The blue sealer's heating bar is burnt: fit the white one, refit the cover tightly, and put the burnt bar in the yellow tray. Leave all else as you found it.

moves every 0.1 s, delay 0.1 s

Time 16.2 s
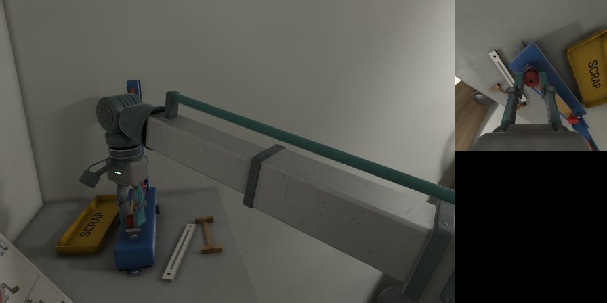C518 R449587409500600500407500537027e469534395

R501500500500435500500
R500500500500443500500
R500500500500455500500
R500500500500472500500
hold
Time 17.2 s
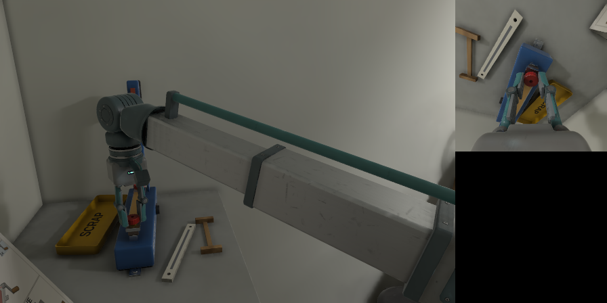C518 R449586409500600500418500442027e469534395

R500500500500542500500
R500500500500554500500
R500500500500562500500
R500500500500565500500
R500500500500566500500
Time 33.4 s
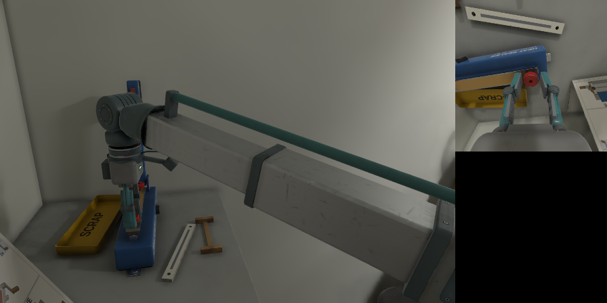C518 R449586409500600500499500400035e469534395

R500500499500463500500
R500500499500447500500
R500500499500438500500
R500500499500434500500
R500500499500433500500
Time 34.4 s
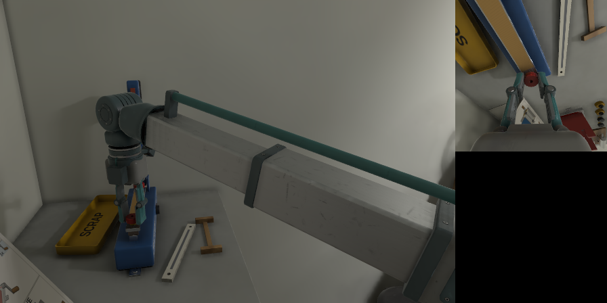C518 R449586409500600500599500485026e469534395

R501499499500434500500
R501499499500434500500
R501499499500434500500
R501499499499434500500
R501499499499433499500
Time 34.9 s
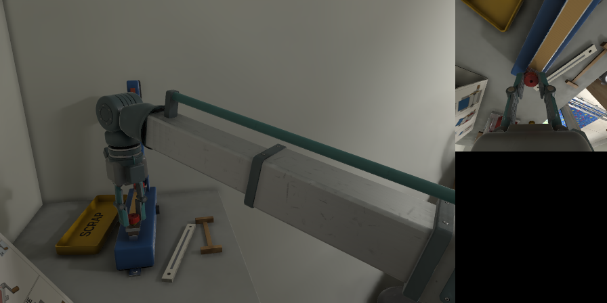C518 R448586409500600500568500573026e469534395

R501499499500433499500
R501499499500434500500
R501499499500434500500
R501498499500434500500
R501498499500434499500
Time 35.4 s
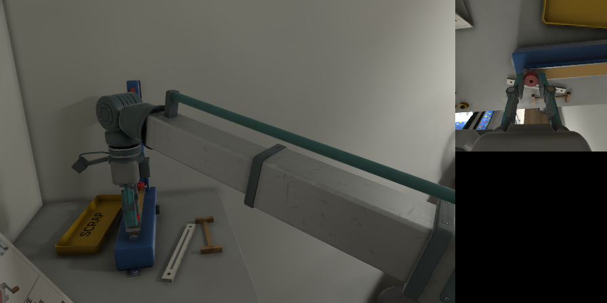C518 R448586409500600500478500598026e469534395

R501498499500434499500
R501498500500434499500
R501498500499434500500
R500499500499434500500
R500500500499434500500
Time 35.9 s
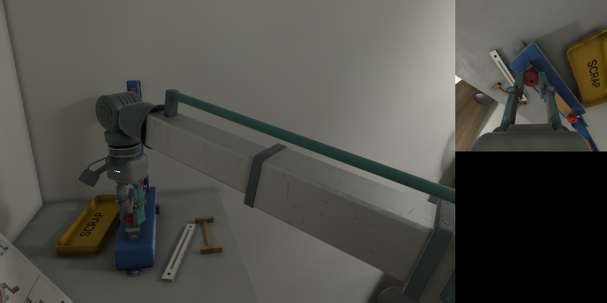C518 R449586409500600500407500537026e469534395

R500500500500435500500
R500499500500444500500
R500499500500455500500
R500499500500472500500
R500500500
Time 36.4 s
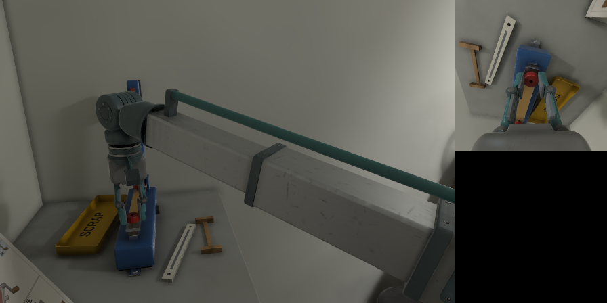C518 R449585409500600500412500452026e469533395

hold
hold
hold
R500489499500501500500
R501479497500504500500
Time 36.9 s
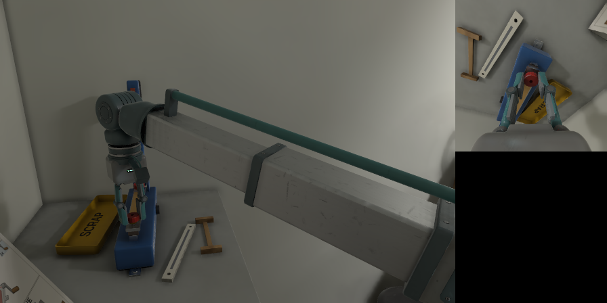C518 R449585409500600500419500442026e469533395

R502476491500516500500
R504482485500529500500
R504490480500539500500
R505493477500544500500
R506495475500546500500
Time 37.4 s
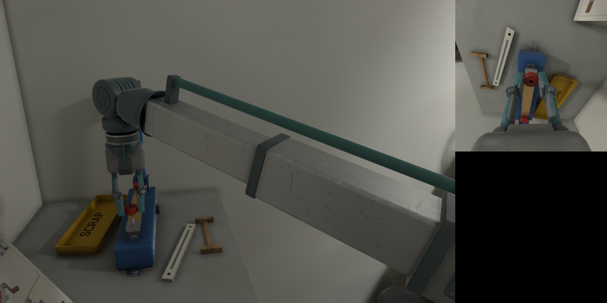C518 R450578404500600500404500472027e470527392

R506497475500547500500
R505501477500547500500
R504506480500547500500
R504511483500547500500
R503516486500547500500
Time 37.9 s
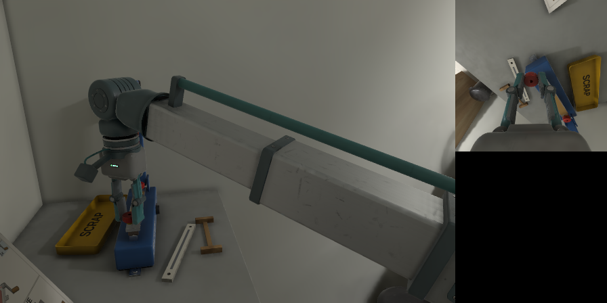C518 R452578394500600500408500540026e473527382

R503518488500547500500
R502520490500546500500
R502522491500546500500
R502523491500547500500
R502524492500547500500
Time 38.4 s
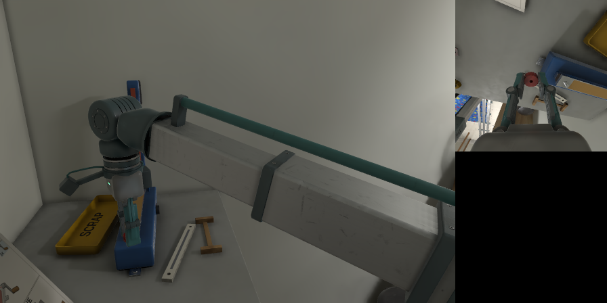C518 R453586389500600500454500589026e474533377

R502524492500547500500
R502524493500547500500
R502525493500547500500
R501524492500547500500
R501524492500546500500
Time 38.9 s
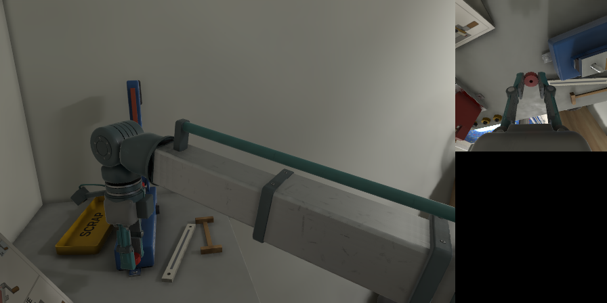C518 R454597386500600500522500598026e475543374

R501524493500543500500
R502524494500538500500
R501523496500527500500
R501521498500516500500
R500514499
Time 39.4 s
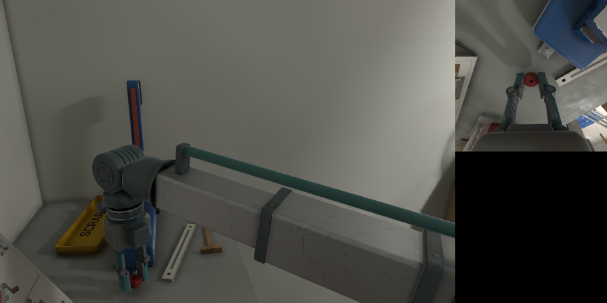C518 R454607383500600500570500572026e476552372

hold
R500502500
hold
hold
R500501500500500500518
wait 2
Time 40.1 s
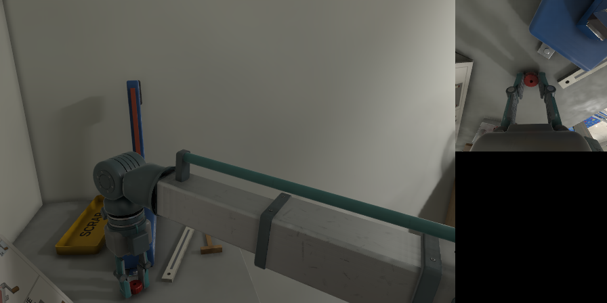C518 R454609383500600500572500569026e476555371

hold
hold
hold
R500492500500502500500
R500478500500505501500
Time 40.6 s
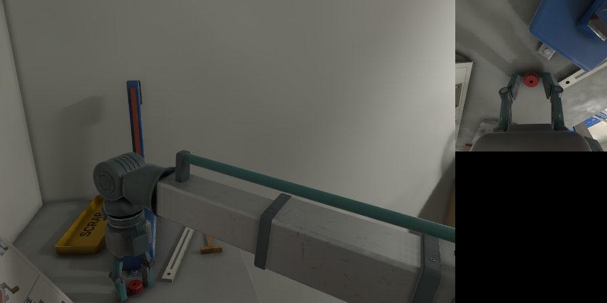C518 R454609383500600500572500569044e476555371

R500462500501514502500
R500449501502528504500
R499443502502540505500
R498442505502546506500
R497448511501548507500
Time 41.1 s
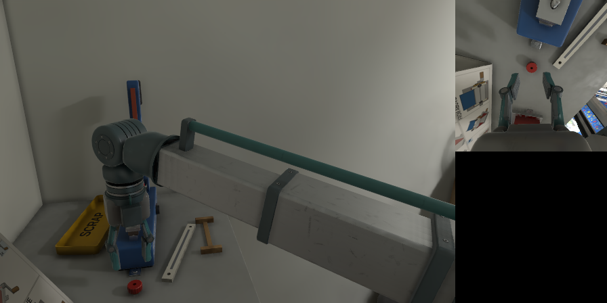C518 R454591384496600503591503541044e478541370

R496458519501548507500
R494469530500549508500
R492478540499549509500
R490486548498548509500
R489493555498548510500
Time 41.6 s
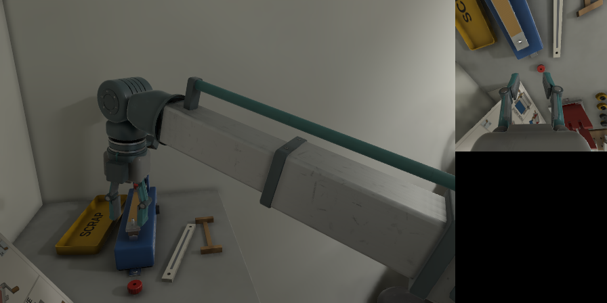C518 R452576395489599508595513471044e479526376

R487497559497548509500
R487500562496548509500
R487500562494548507500
R488501561492548504500
R489501560490548501500
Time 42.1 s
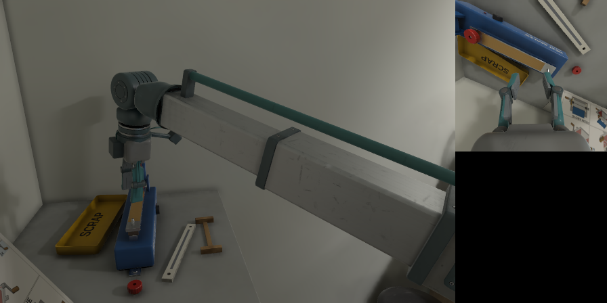C518 R447575420484598512551519416044e476525396

R489502560489547498500
R489502559489547496500
R489502559490547494500
R490502554491544493500
R492502545494536494500
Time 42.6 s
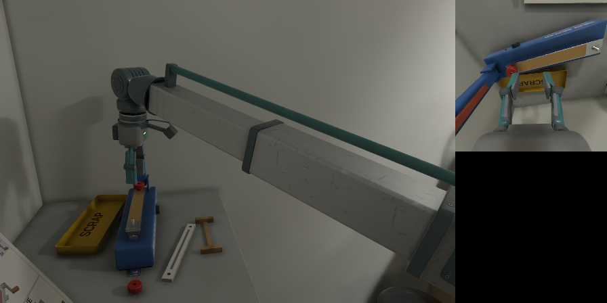C518 R442575446494600504484503401044e465524424

R494501531496525496500
R497500516498514498500
R499500506
hold
hold
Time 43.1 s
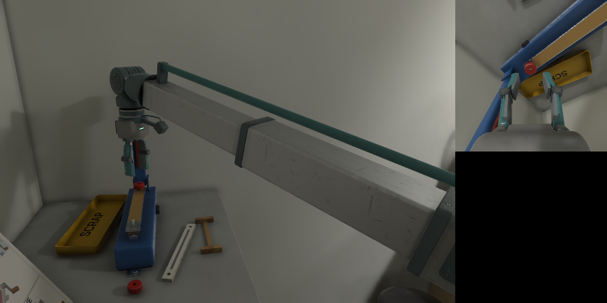C518 R440576456500600500456500410044e458524440

R500509500
R500518500
R500524500
R500524500
R500521500
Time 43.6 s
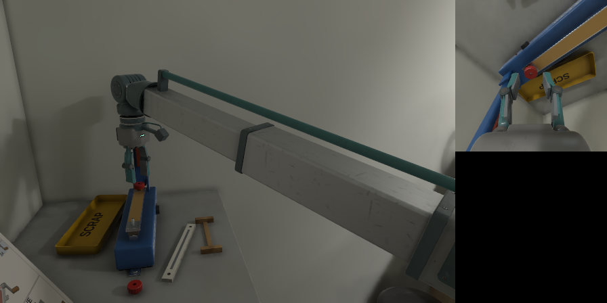C518 R440581456500600500456500410044e458528439

R500517500
R500510500
hold
hold
R500500500500500500471
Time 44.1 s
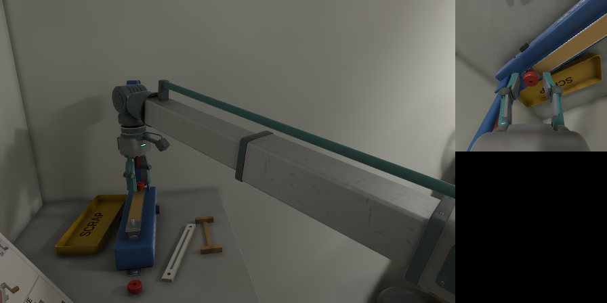C518 R440587456500600500457500410044e459534439

hold
hold
hold
hold
hold
